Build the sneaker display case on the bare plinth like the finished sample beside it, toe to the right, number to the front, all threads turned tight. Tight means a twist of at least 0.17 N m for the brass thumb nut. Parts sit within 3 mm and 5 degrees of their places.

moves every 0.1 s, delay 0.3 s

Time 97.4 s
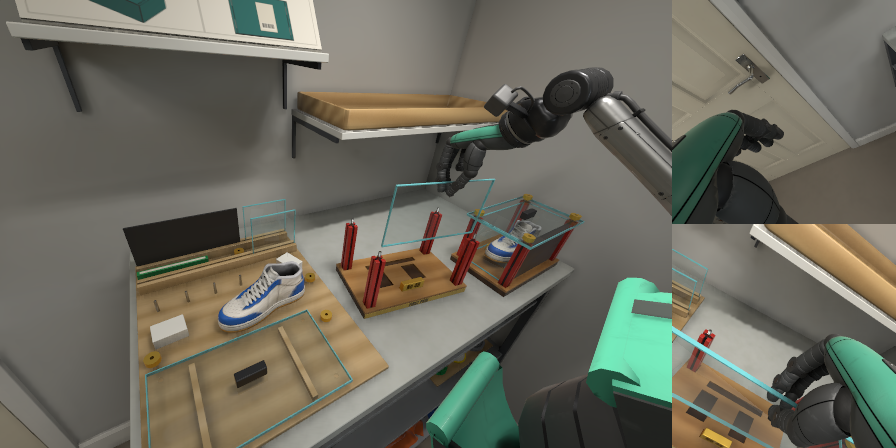C531 R558555372491599506462491592000t515539624i524553625m506553625r490543556l478542551e613552287 L384535253500600501567501425096t515512623i521394624m504394625r487393622l472396602e390543171 E458526

hold
hold
R499504499500500499500
R499509498
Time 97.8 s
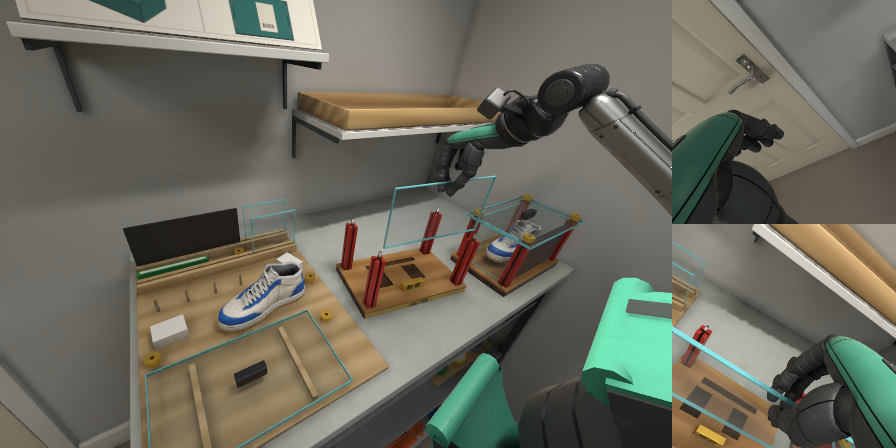C531 R558555372495600507462492592000t515539624i524553625m506553625r490543556l478542551e613551288 L384535253500600501566501425096t515512623i521394624m504394625r487393622l472396602e390543171 E458526

R500513499500501499500
R502513500
R502511500
R501508500
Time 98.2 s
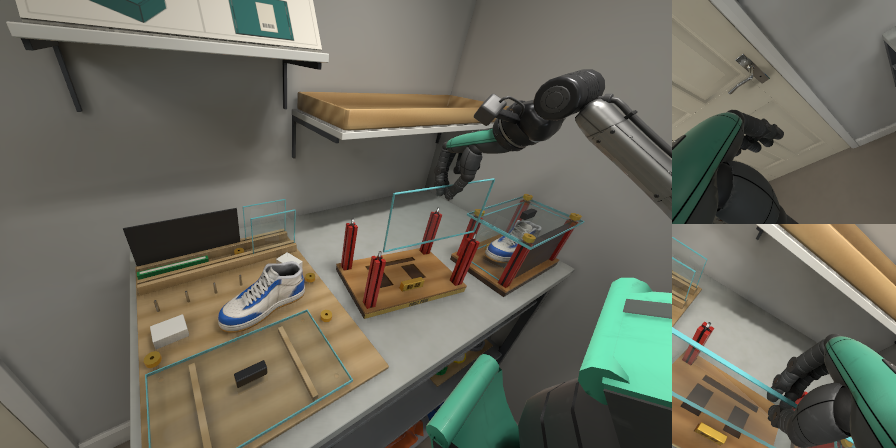C531 R558557372496600507462492592000t515539624i524553625m506553625r490543556l478542551e613551287 L384535253500600501566501425096t515512623i521394624m504394625r487393622l472396602e390543171 E458526

R498505499
R497503499
R499504499499500501500
R502506500
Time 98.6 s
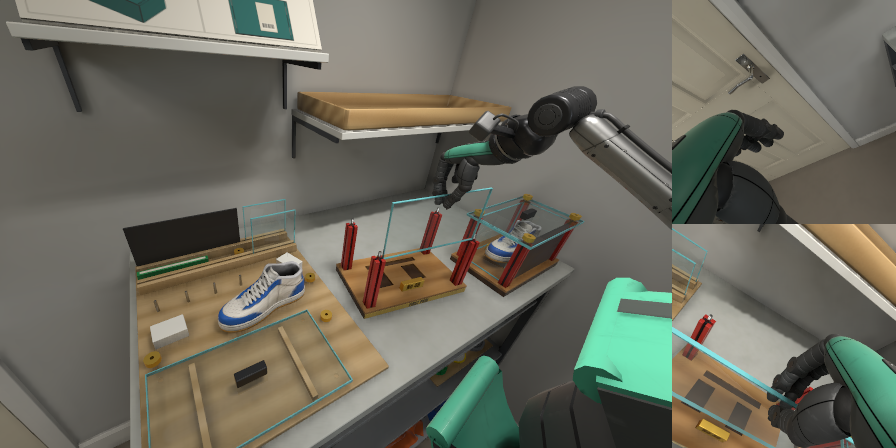C531 R558561372496600507463492592000t515539624i524553625m506553625r490543556l478542551e614552284 L384535253500600501566501425096t515512623i521394624m504394625r487393622l472396602e390543171 E458526

R503507501499500501500
R503506501500500501500
R502503501500500501500
R501501500500500501500
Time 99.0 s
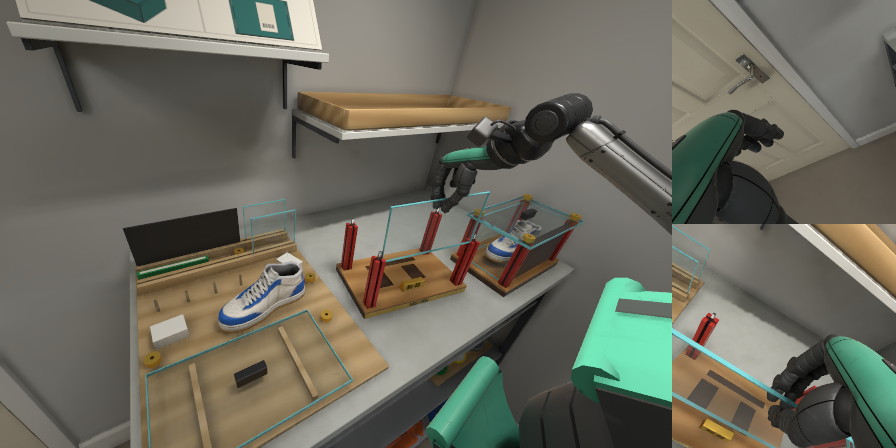C531 R558564372496600506463493592000t515539624i524553625m506553625r490543556l478542551e614552284 L384535253500600501566501425096t515512623i521394624m504394625r487393622l472396602e390543171 E458526

hold
hold
hold
R500506500e500504499
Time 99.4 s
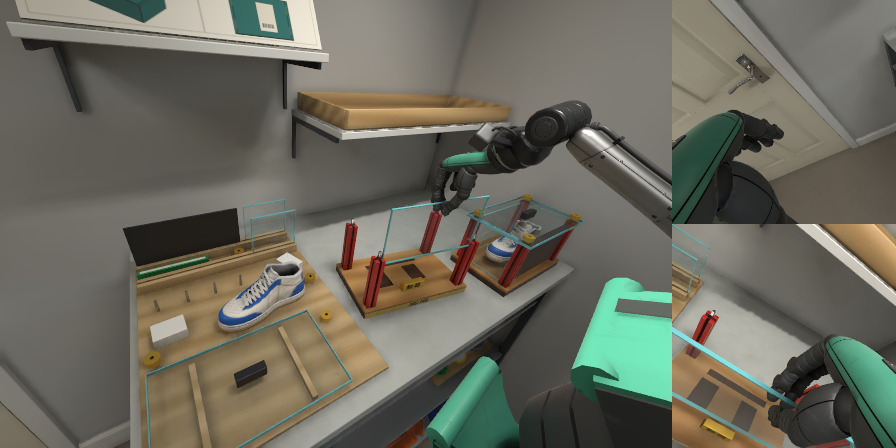C531 R559565372494600506463492592000t515539624i524553625m506553625r490543556l478542551e614552283 L384535253500600501567501425096t515512623i521394624m504394625r487393622l472396602e390543171 E458526

R500516500e501506495
R500532500e502506490
R500543500e504506485
R500549499
R501545499
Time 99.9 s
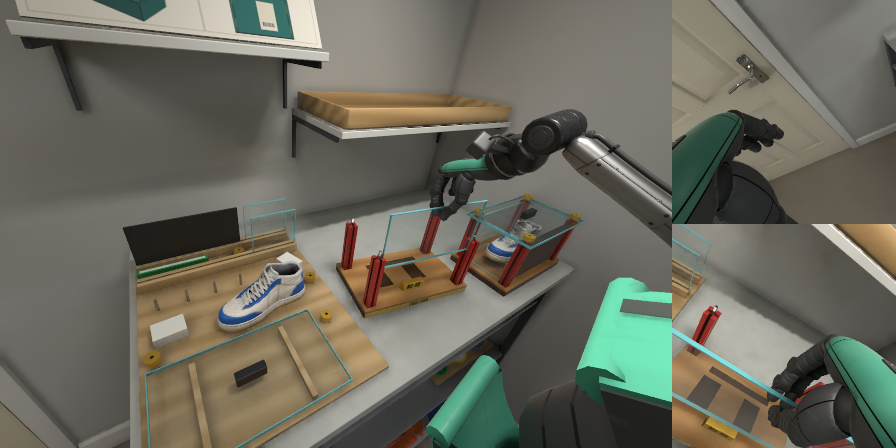C531 R559569372494600506463493592000t515539624i524553625m506553625r490543556l478542551e614553282 L384535253500600501567501425096t515512623i521394624m504394625r487393622l472396602e390543172 E458526

R500534499
R500523499
R500514499
R500509500
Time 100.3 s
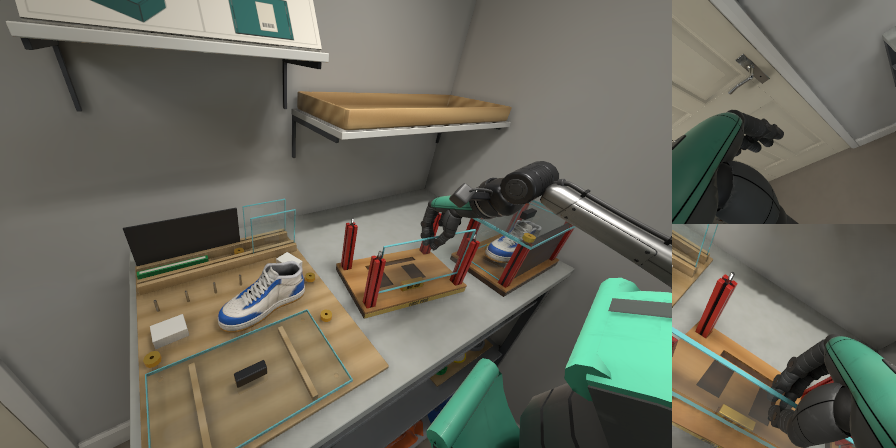C531 R559588372494600505463493592000t515539624i524553625m506553625r490543556l478542551e615555277 L384535253500600501566501425096t515512623i521394624m504394625r487393622l472396602e390543172 E458526

R500504500
hold
hold
Rt501505499i499498500m500497499
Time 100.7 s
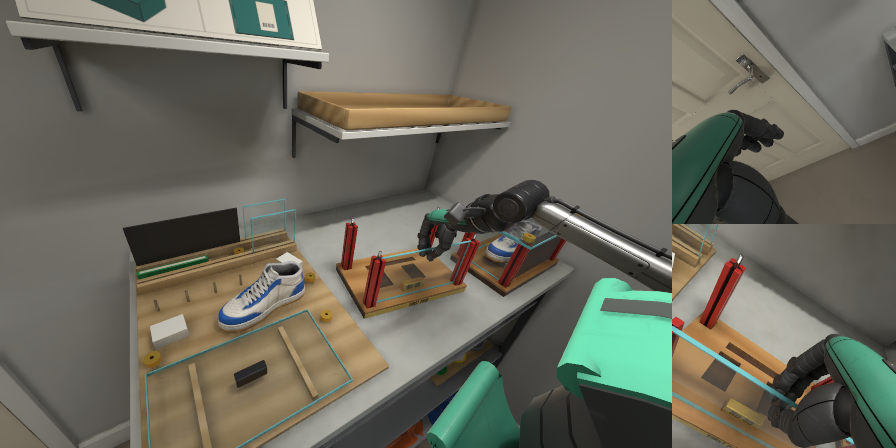C531 R559594372494600506463492592000t515539624i524553625m506553625r490543556l478542551e616555275 L384535253500600501566501425096t515512623i521394624m504394625r487393622l472396602e390543172 E458526

Rt501500500i500499500m500499500
Rt500499500i500501500m500501500
Rt500498500i500502500m500502500
Rt500498500i500503500m500503500
Rt500497500i500503500m500503500
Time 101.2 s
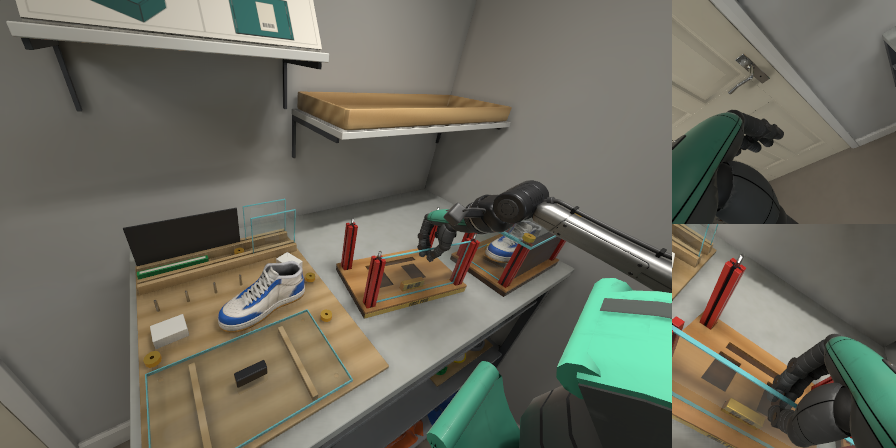C531 R559594372494600506463492592001t515538624i524554625m506554625r490543556l478542551e616555275 L384535253500600501567501425096t515512623i521394624m504394625r487393622l472396602e390543172 E458526

Rt500496500i500505500m500506500r500498504l501498502
Ri500505500r500499503l501497503
Rr500498507l501498506
Rr500500504
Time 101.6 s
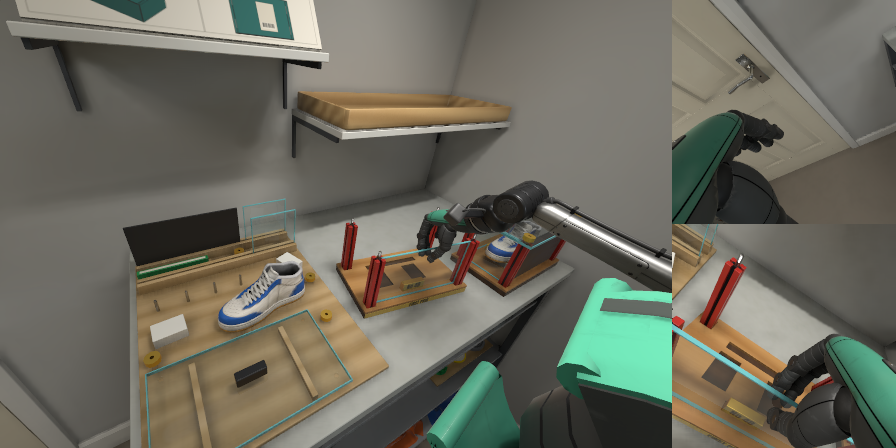C531 R559594372494600506463493592006t515535624i524556625m506556625r490543556l478542551e616555275 L384535253500600501567501425096t515512623i521394624m504394625r487393622l472396602e390543172 E458526

Rr500500504l500500503
R500499500r500500502l500500502
Rr500500502l500500502
R500499500
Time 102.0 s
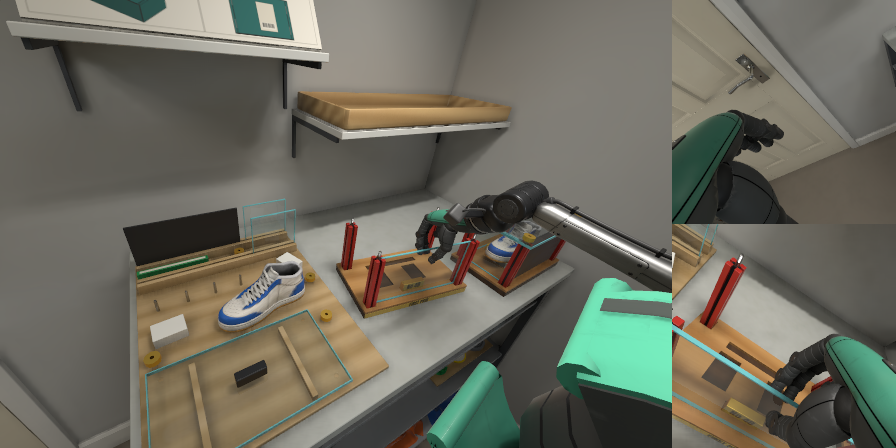C531 R559594372494600506463492592014t515532624i524561625m506561625r490541562l479539556e616555275 L384535253500600501567501425096t515512623i521394624m504394625r487393622l472396602e390543172 E458526

R500496500r500500502l500500502e499504502
R500490500r500499501
R500486500
R500484500r500499501
R500488499
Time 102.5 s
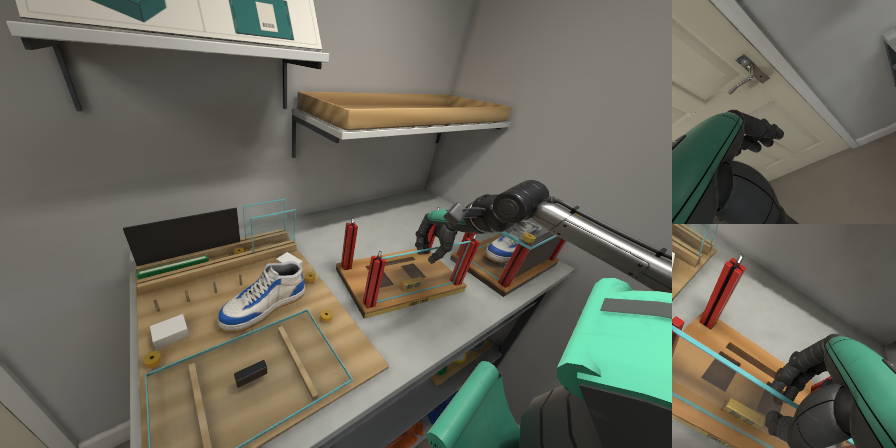C531 R559593372494600506463493592014t515532624i524561625m506561625r490541565l479539559e615555275 L384535253500600501566501425096t515512623i521394624m504394625r487393622l472396602e390543172 E458526

hold
hold
hold
Rt500498501i500503501
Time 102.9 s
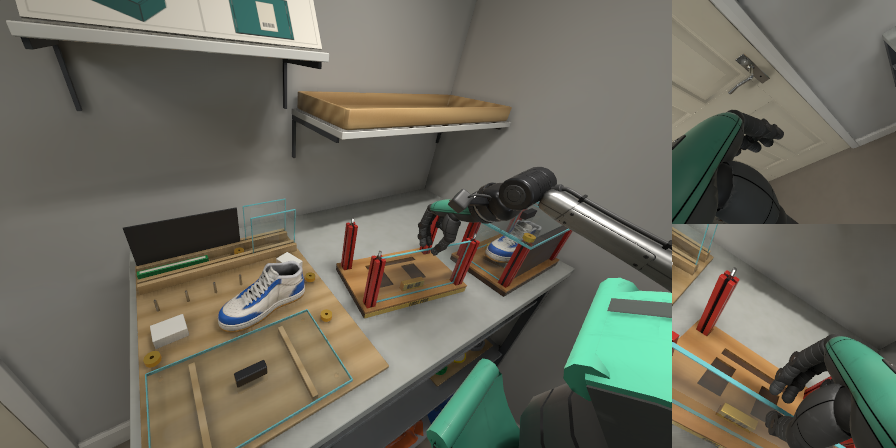C531 R559588372494600506463492592014t515532624i524561625m506561625r490540566l478539560e615555276 L384535253500600501567501425096t515512623i521394624m504394625r487393622l472396602e390543172 E458526

R500499500t499489502i499513503m499494496
Rt499474502i498529502m499482476
Rt500463499i496536499m499482460
Rt501467497i493531495m501489460
Rt501478497i494518496m501500473
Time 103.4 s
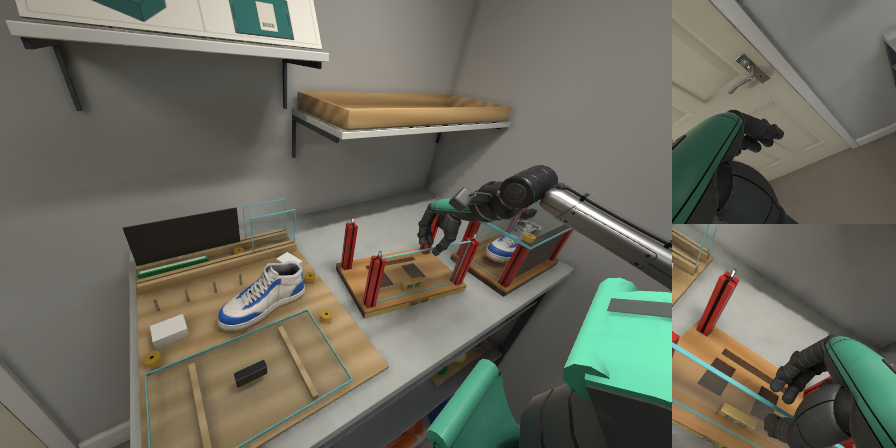C531 R559587372494600506463492592022t515527626i523569627m506558623r490540566l478539560e615555276 L384535253500600501566501425096t515512623i521394624m504394625r487393622l472396602e390543172 E458526

Ri495507498m501501487
Ri498502499m500500495
Ri499500500m500500498
R496498501500499500500t500511501i500496501
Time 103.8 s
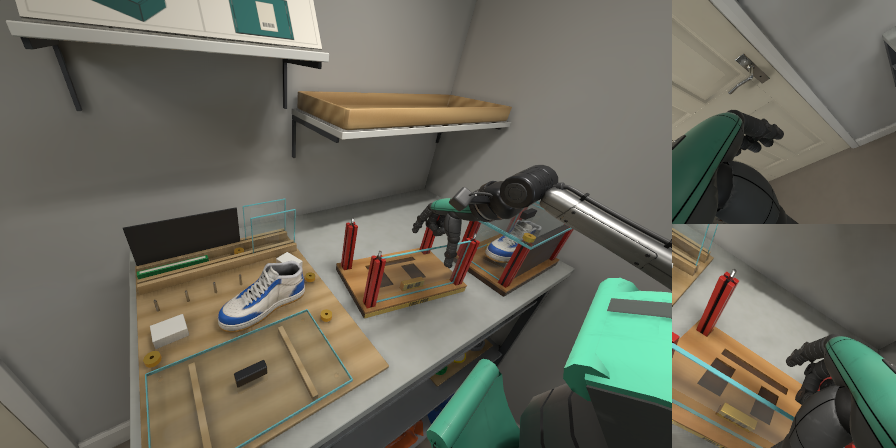C531 R559587372494600506463492592069t515490623i517605624m506543578r490540566l478539560e615555276 L384535253500600501566501425096t515512623i521394624m504394625r487393622l472396602e390543172 E458526

R488495502500498500500t500516502i500492501
R474489504500496500500t500516501i500488501
R460484506500495500500t500506500i500487500
R449480508500493499500t500504500i500496500e489492541
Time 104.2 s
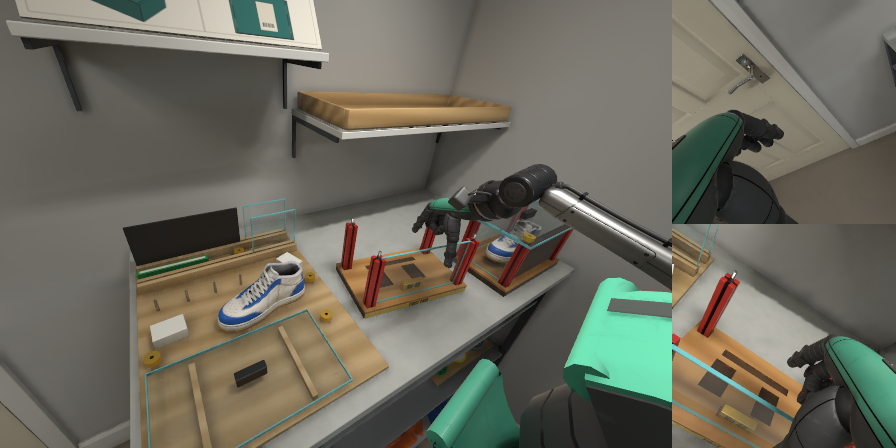C531 R558587372494600506462492592065t515493624i515602625m506544574r490540566l478539560e615555276 L384535253500600501567501425096t515512623i521394624m504394625r487393622l472396602e390543172 E458526

R444479509500492499500i500496500
R442481509500490499500t500506500i500497500r500500499l500500499
R440486508500488500500t500501500i500499500r499500500
R440494508500486500500t500503500i500498500
